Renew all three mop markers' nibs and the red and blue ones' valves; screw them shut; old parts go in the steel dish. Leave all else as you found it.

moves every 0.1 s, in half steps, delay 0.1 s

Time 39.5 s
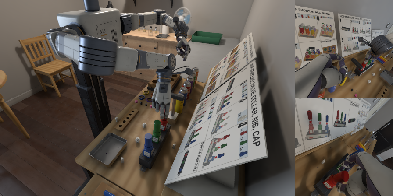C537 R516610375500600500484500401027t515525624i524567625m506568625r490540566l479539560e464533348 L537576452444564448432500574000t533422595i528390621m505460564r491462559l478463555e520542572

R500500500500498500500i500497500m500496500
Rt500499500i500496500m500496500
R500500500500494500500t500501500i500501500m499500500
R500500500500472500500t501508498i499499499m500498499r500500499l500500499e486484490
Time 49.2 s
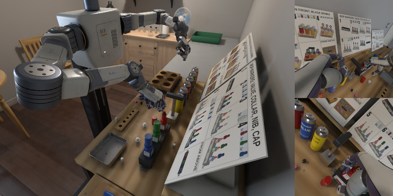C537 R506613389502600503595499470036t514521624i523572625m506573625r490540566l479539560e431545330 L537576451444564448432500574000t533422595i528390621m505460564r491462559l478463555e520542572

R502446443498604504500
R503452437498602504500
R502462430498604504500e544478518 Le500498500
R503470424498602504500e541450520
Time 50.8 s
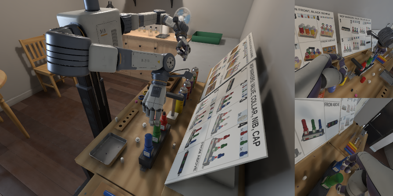C537 R507604357500600500466500406036t514521624i523572625m506573625r490540566l479539560e450529339 L537576451444564448432500574000t533422595i528390621m505460564r491462559l478463555e520542572

R500530500
R498524501
R500516500
R500510500
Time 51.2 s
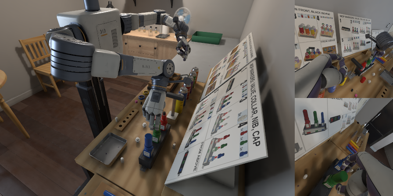C537 R507609357500600500467500406036t514521624i523572625m506573625r490540566l479539560e451532339 L537576451444564448432500573000t533422595i528390621m505460564r491462559l478463555e520542572

R500506500t501504500i501497500m500495500
R500502500500498500500
Ri500497500m500495500
R500500500500498500500t500503500i500497500m500495500
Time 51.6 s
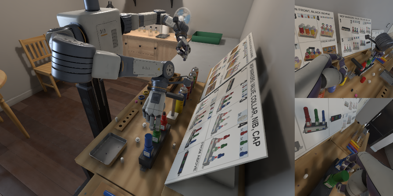C537 R507610357500600500467500406029t515524624i524569625m506568625r490540566l479539560e451533339 L537576451444564448432500573000t533422595i528390621m505460564r491462559l478463555e520542572

R500500500500498500500i500497500m500495500
Rt500503500i500497500m500495500
R500500500500494500500t500498501i500497501m501500500
R500500500500472500500i500497501
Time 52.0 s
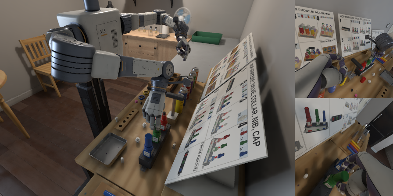C537 R507610357500600500469500405024t515526624i524565625m506564626r490540566l479539560e451533339 L537576451444564448432500573000t533422595i528390621m505460564r491462559l478463555e520542572

R500500500500446500500t500499500i500496500e471484486
R499500498500418500500i500493500
R499500498500398500500t500506499i500497499m499498499e427478468
R498500501500390500500t501513497i499496498m499495498r500500498l500500498
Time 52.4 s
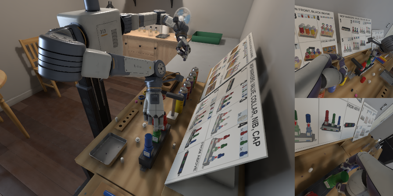C537 R507610357500600500508500400025t515524625i524562626m507565625r490540566l479539560e446531336 L537576451444564448432500573000t533422595i528390621m505460564r491462559l478463555e520543572

R498500501500386500500t502519495i498494497m499493497r500500497l501500497e401490467
R498498501502384499500t502518495i498491497m500493497r500500497e387508467
R500498500502386499500r500500497l501501497
R499498498500392497500i499490497m500493498r500500497
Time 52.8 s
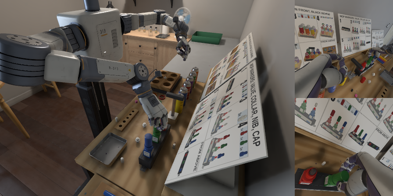C537 R507610358499600500575501434021t515527624i524563625m506563624r490540563l479539557e428529330 L537576451444564448432500573000t533422595i528390621m505460564r491462559l478463555e520542572

R499498498500400497500r500500497l500500498
R500498500502412499500r500500497l500500498
R502498499502426499500
R502500499502436499500r500501498l500501498
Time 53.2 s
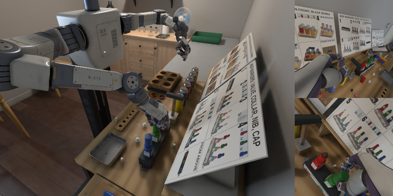C537 R506610358499600500600501492020t515527624i524563625m506563625r490540559l479540554e413530327 L537576451444564448432500573000t533422595i528390621m505460564r491462559l478463555e520542572

R500500497500440500500
R502498499500440500500e499512498
R502498499500440500500m500493497r499501499l500501499
R500500500500438500500
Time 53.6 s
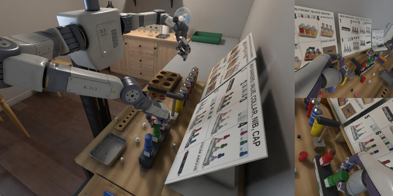C537 R507610357500600500595500532020t515527624i524563625m506563625r490541557l479541552e412529328 L537576451444564448432500573000t533422595i528390621m505460564r491462559l478463555e520542572

R499500498500436500500
R500500500502424499500r500501499
R500498500502414499500
R501498502500400500500
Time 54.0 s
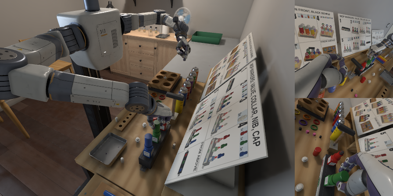C537 R507610357500600500571500570020t515527624i524563625m506563625r490542556l478542551e414536327 L537576451444564448432500573000t533422595i528390621m505460564r491462559l478463555e520542572

R501498502500392500500e587520513
R501500502500386500500
R501500502500384500500e605506529
R500500500498384501500
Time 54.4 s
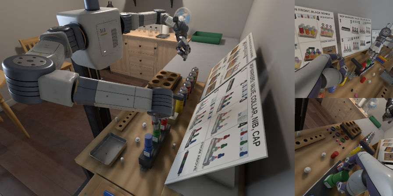C537 R507610357501600500507500600020t515527624i524563625m506563625r490542556l478542551e428540329 L537576451444564448432500574000t533422595i528390621m505460564r491462559l478463555e520542572

R500498500498384501500e598500539
R500498500498386501500
R500500500498384501500e581488543
R500502497496396501500
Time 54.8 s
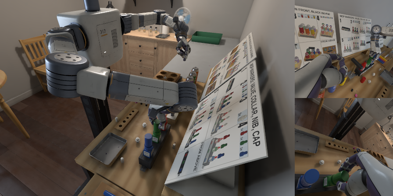C537 R507609358501600501436499577020t515527624i524562625m506563625r490542556l478542551e446541336 L537576451444564448432500574000t533422595i528390621m505460564r491462559l478463555e520543572

R500500497496412501500
R499498498496440501500
R499492498498470501500
R499486498t502511498i498493498m500495499r500501499l500500499
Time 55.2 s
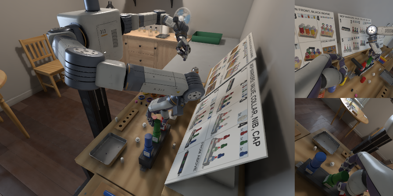C537 R507609358500600500406500533020t515527624i525562625m506563625r490542556l478542551e456539341 L537576451444564448432500574000t533422595i528390621m505460564r491462559l478463555e520543572

R500478497
R502472499m500495498
R500468500
R500472500e497482500
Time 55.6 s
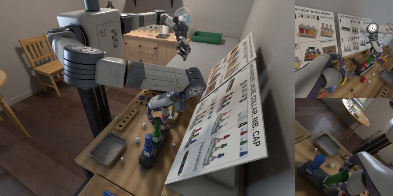C537 R507605357500600500405500533021t515526625i524563625m506562625r490543555l478542550e456538341 L537576451444564448432500574000t533422595i528390621m505460564r491462559l478463555e520543572

R500478500e498480501
R500488500e501486502
Re500498500
hold
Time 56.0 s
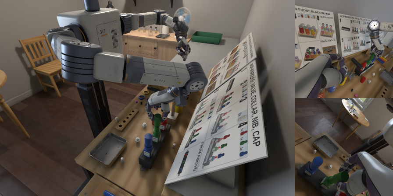C537 R507601357500600500405500533021t515526625i524562625m506562625r490543555l478542550e455535341 L537576451444564448432500573000t533422595i528390621m505460564r491462559l478463555e520543572

hold
hold
R498482501500506500500
R493468505500514500500
R480476514500528500500
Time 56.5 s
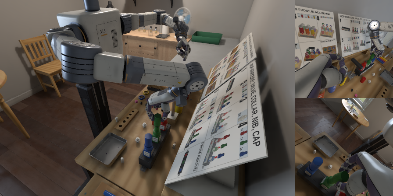C537 R507600357500600500406500534021t515526625i524562625m506562625r490543555l478542550e455535341 L537576451444564448432500573000t533422595i528390621m505460564r491462559l478463555e520542572

R464504525500544500500t501513497
R451534534500568500500e435514462
R443554540502588499500t501514496e410520455
R441566541502602499500t501516496i499492498m500494498e393522455
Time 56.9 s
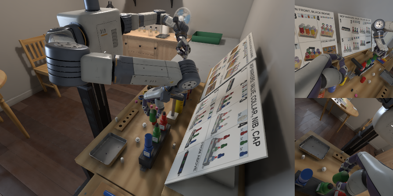C537 R501600362500600500419500559021t515526625i524562625m506562625r490543555l478542550e447535336 L537576452444564448432500573000t533422595i528390621m505460564r491462559l478463555e520542572

R443568540502606499500t501518495i498491497m500493497
R445570541502608499500t502517495
R447572539502610499500e372526474
R449576538500610497500i499491497e378520485
